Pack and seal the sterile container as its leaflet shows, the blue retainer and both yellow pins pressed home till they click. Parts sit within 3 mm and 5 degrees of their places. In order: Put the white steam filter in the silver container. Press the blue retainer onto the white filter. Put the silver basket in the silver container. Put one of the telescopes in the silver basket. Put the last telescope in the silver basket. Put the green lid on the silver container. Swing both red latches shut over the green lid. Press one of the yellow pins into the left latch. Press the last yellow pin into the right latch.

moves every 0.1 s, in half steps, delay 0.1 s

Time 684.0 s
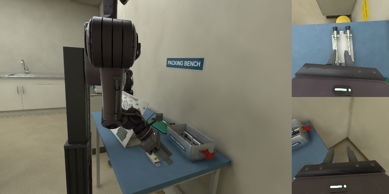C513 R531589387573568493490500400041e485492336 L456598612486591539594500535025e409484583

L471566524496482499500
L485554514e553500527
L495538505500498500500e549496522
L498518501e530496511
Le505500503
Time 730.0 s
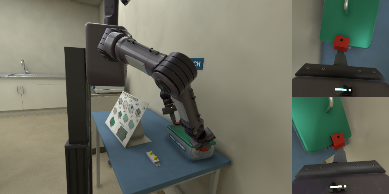C513 R591604438558567546575434502000e520506357 L561604517535591479412524458000e494497578

R504480474 L491484521493494498500
R496474460505500505500 L486482533491486498500
R479472460506500509500 L484480535485478500500
R454472467507498513500 L486480535483472498500
R428480480510498516500 L490482534482468496500
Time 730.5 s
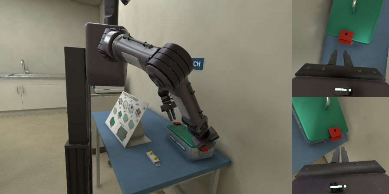C513 R589598430554568549578437500013e515502351 L558600524539589476419521445028e486496584

R407488493513498519500 L492482533480468495500
R392494506515498525500 L492484533480468493500
R388498513516498529500 L492484531481468492500
R387502517516498529500 L494486531483470492500
R387502519518498530500 L494486531483470492500
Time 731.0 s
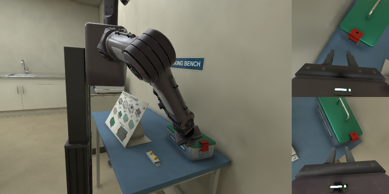C513 R562596430538571559590457494029e503497342 L556595533552582474441513421040e472496590

R387502519518496530500 L494484533483468490500
R390506521518496528500 L493484535484468488500
R388510523516498529500 L491484537486468487500
R395520526515498527500e505508503 L491484537487470489500
R402530530514498523500e521516511 L493484537489474488500
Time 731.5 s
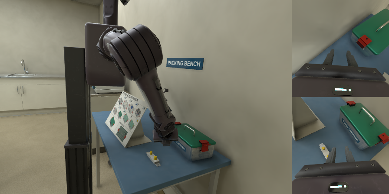C513 R528599437515567573599487491029e496496339 L555591543568571482471503404040e458496593

R430540531511498518500e530532519 L494488531492482492500
R450546530508498514500 L494490524494488493500
R473540524504498509500 L497494513497494497500
R488530516502500506500
R496516507501500504500
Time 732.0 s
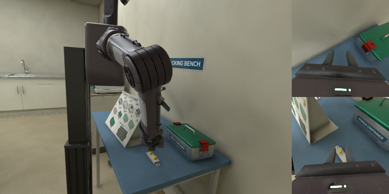C513 R516609444506564577600500492029e504505345 L554589549573567485481500402040e454495594

hold
hold
hold
hold
hold
R499514504
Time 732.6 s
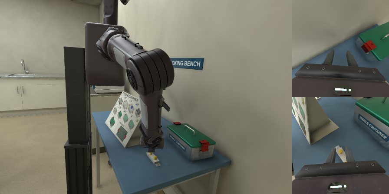C513 R516610444506563577600500492029e504505345 L554589549573567485481500402040e454495594

R497528511498500499500
R498536515
R498538517
R498532515
R499522511
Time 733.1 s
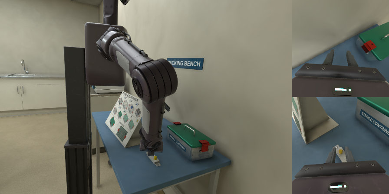C513 R516619448506564576600500492029e508513351 L554589549572567485481500402040e454495594

R499510504
hold
R498500499
hold
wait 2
R498498499500498500471
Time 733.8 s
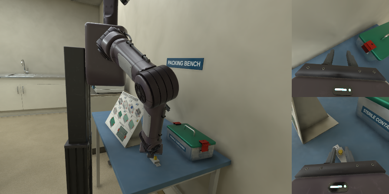C513 R516621449506564576600500492029e509514352 L554589549572567485481500402040e454495594

hold
hold
hold
hold
hold
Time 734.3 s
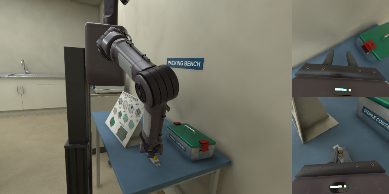C513 R516621449505564576600500493014e509514352 L554589549572567485481500402040e454495594

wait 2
R498490501
R498480501
R500470500500502500500
R501462502
R504452507500504500500
R512446513500506500500
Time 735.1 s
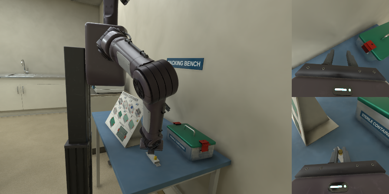C513 R517613450507565576600500492014e507509348 L554589549572567485480500402040e454495594

R519442524500508500500
R528438536502510499500
R537438546500512500500e519488508
R546438556500514500500
R550442565500516500500
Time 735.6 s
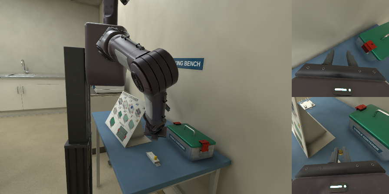C513 R525597459514565575598500482014e509505348 L554589549572567485481500402040e454495594

R553446569500518500500
R558450572499520498500
R559454574499520498500
R559454575500520500500
R559456574500520500500e556506564
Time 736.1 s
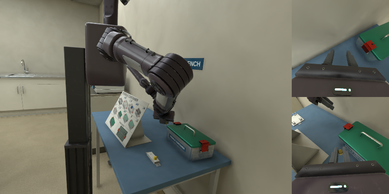C513 R541583479527565571594500465014e522509360 L554589549572567485481500402040e454495594

R559458574502518499500e556500570
R561462573500518500500e550504574
R561472573500516500500e543508578
R556484572500514500500 L497498497
R547500562500512500500
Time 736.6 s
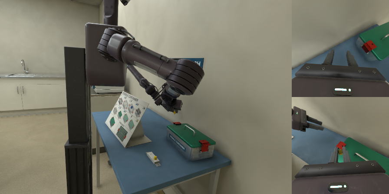C513 R558574500538565566587500450014e535510381 L554589549573567485481500402040e454495594

R537518546500510500500
R524536527501508498500
R511546512
R502542501500502500500
R499530498
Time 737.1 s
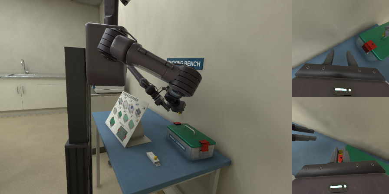C513 R566582510543564563583499444014e536515391 L554589549572567485481500402040e454495594

R497516497
hold
hold
hold
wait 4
R497498497
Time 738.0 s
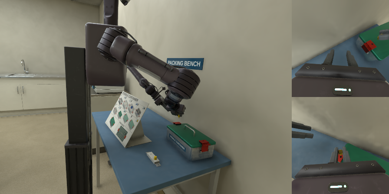C513 R566585510543565563583500444014e536516391 L554589549572567485481500402040e454495594

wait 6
R498508499
R496520499502500499500
R495526497
R497526497
R497522497
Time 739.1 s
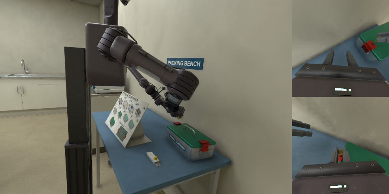C513 R565589510543564563583500444014e535518392 L554589549572567485481500402040e454495594

R497518497
R498516499
R498512499
R498510499
R499510496
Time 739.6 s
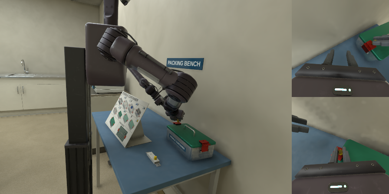C513 R565595510543564563583500444014e534520393 L554589549572567485481500402040e454495594

R497514497
R497520497
R498522499
R498528499
R497532497
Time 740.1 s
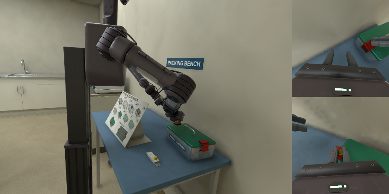C513 R565596510544563564582500443014e534522394 L553589548573567485480500402040e454495594

R497530497
R497530497
hold
R497530497
hold
hold
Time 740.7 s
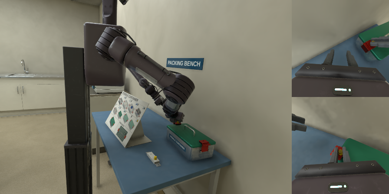C513 R565597510544562565582500443014e533522394 L554589548573567485480500402040e454495594

R497532497
R497536497
R497540497
R497542497
hold
hold
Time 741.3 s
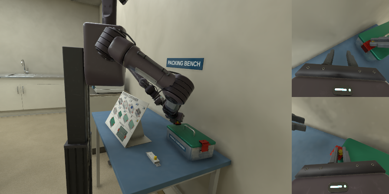C513 R565597510545561565582500443014e533523395 L553589548573567486480500402040e454495594

hold
R497520497497500503514
R499502496500500500500
R499498496
hold
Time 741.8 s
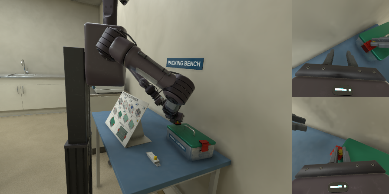C513 R565597510545561566582500443014e533523394 L554589549572567485481500402040e454495594

R495498497500500500500
hold
hold
hold
hold
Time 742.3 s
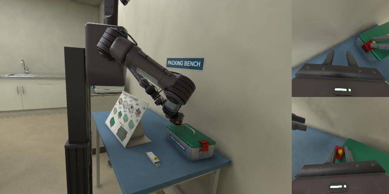C513 R565597510545561565582500443028e533522393 L554589549573567485481500402040e454495594

hold
hold
R497498497
hold
R497496497
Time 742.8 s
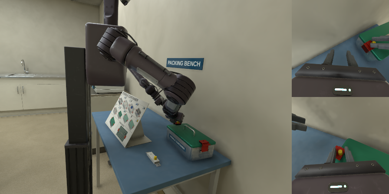C513 R565597510545561565582500443028e533522393 L554589549573567485480500402040e454495594

R494484491
R490468484
R479452468
R468442450
R457450431
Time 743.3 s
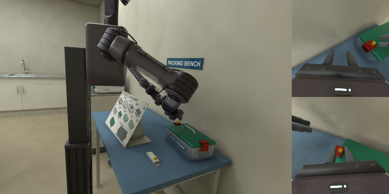C513 R561587503545561565582500443028e533518384 L554589549572567485480500402040e454495594

R449464416
R445482407498500501500
R444496405e461472421
R444512405
R446522407499500502500
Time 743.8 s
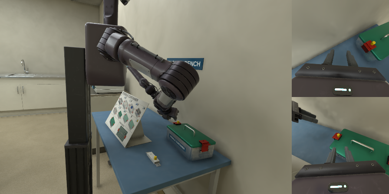C513 R547583479545562565582500443028e523510362 L554589549573567485480500402040e454495594

R450534406
R455542406
R457546406
R455544406498500501500
R449536408
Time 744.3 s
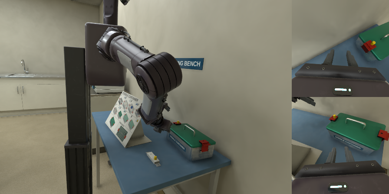C513 R536593456544563564582500443028e509507349 L554589549572567485480500402040e454495594

R445530409
R445526417
R449528431498500501500e452484475
R463536454
R479544475
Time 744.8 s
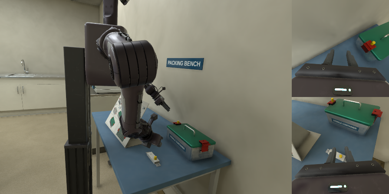C513 R521603433544564563582500443028e494502340 L554589548573567485480500402040e454495594

R495542495
R500536506
R502518506
hold
hold
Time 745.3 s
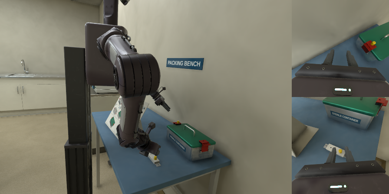C513 R521610433544564563582500443028e496507342 L554589549572567485480500402040e454495594

R498500499
hold
hold
hold
hold
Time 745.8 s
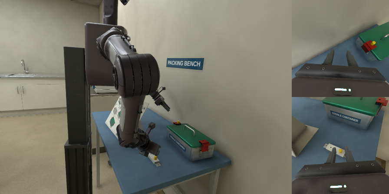C513 R521610433544564563582500443028e496507342 L554589549572567485481500402040e454495594

hold
R496500501
hold
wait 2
R502512506500498500500
R505524511
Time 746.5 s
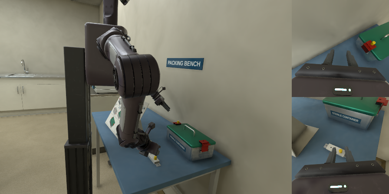C513 R521612434543564563583500444028e497509343 L554589549572567485481500402040e454495594

R506534515
R508536516
R505530513
R502520508
R501510504
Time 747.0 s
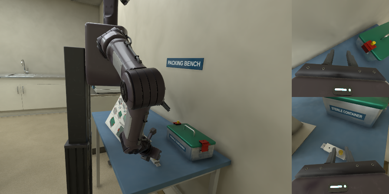C513 R523620437543564564583500444028e500516348 L554589549572567485480500402040e454495594

hold
hold
hold
R499500498500500500472
hold
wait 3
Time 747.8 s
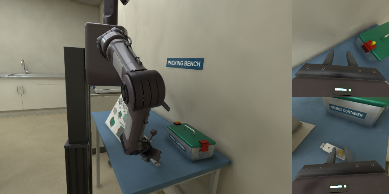C513 R523620438543564563583500444015e501517348 L554589549572567485481500402040e454495594

hold
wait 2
R498490499
R498480499
R500470500
R502462499500502500500
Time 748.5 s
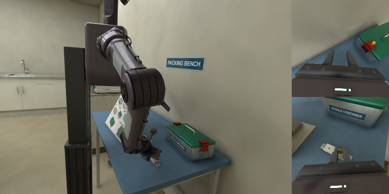C513 R523618437543564563583500444014e500514346 L554589549572567485480500402040e454495594

R509454502500504500500
R518446504500506500500
R530442504500510500500
R543440507500512500500
R558442509500514500500
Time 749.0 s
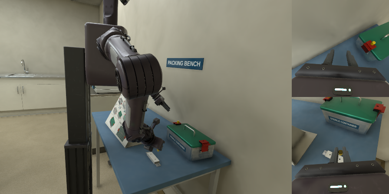C513 R529604438547564560579500439014e497505342 L554589549573567485481500402040e454495594

R571444512500516500500e512478499
R582448514500520500500
R591448515500522500500
R589446516500522500500
R587444514499522498500
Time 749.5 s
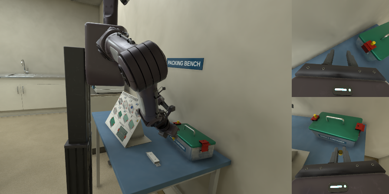C513 R551589442557565551567500426014e502502343 L554589549572567485481500402040e454495594

R587446514499522498500
R588448514500522500500
R590456513500520500500e549496529
R588470514500516500500
R576490513500514500500
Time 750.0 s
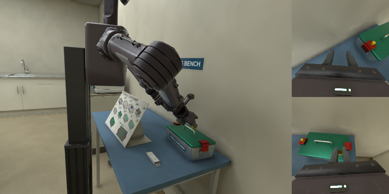C513 R576576446566564539551500414014e512502349 L554589549572567485481500402040e454495594

R558510509500510500500
R539530506500508500500
R519542501500506500500
R506538498
R499528498
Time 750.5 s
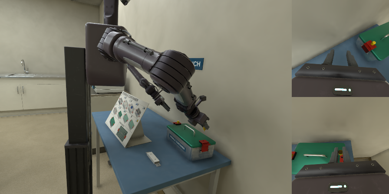C513 R588582449568565533544500410014e519507356 L554589549572567485481500402040e454495594

R498516499
hold
hold
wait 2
R498508499
R498518499
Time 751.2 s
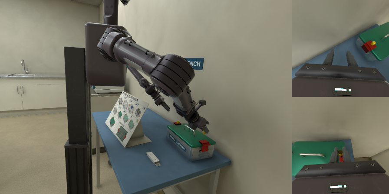C513 R589586449569565533544500410014e519508357 L554589549572567485481500402040e454495594

R498522499499502498500
R497524497
R498522499
R498518499502500499500
R499516498
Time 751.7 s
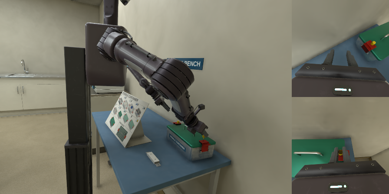C513 R588592449569564533543499410014e519511359 L554589549572567485481500402040e454495594

R498512499
R498510499
R498510499
R496514499
R496520499
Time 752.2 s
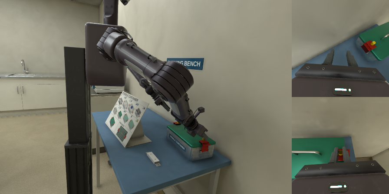C513 R589595448570563533543500410014e520512360 L554589549573567485481500402040e454495594

R498522499
R498528499
R498532499
R496534499
hold
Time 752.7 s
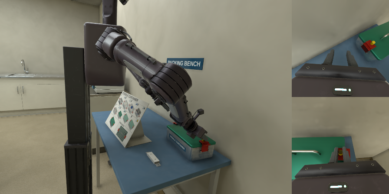C513 R589597448571562533543500410014e520514361 L553589549573567485480500402040e454495594

hold
hold
R496512499499500502514
R498500499500500500500
R498498499
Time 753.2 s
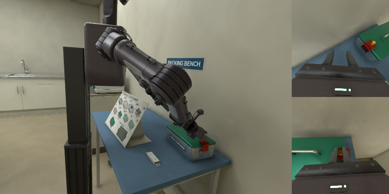C513 R589597449571562533542500409014e520514361 L554589549572567485480500402040e454495594

hold
hold
L496498499
hold
hold
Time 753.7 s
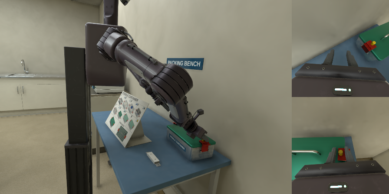C513 R589597449571562533543500409028e520514360 L554589549573567485481500402040e454495594

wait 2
R493486496500502500522
R486472493
R477456490
R467442486
R454430481e475460461
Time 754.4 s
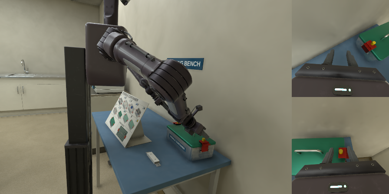C513 R584588447571562533542500409050e516509355 L554589549572567485480500402040e454495594

R445428479
R439428479
R437430479
R443438480
R450448484
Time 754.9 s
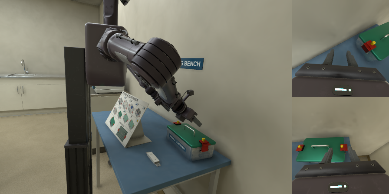C513 R568569441571562533542500409050e505499344 L554589549573567485480500402040e454495594

R462462487
R475476492
R488488495
hold
hold
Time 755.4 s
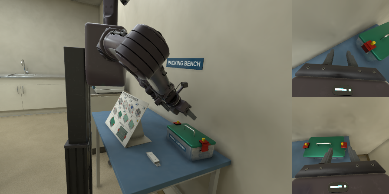C513 R563563439571562533542500409050e499495340 L554589549572567485481500402040e454495594

hold
hold
hold
hold
hold
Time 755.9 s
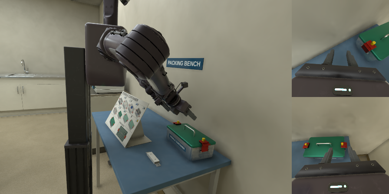C513 R563563439571562533542500409050e499495340 L554589549573567485481500402040e454495594

hold
hold
hold
hold
hold
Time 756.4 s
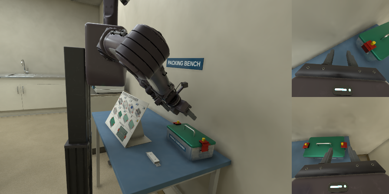C513 R563563439571562533542500409050e499495340 L554589549572567485481500402040e454495594

done
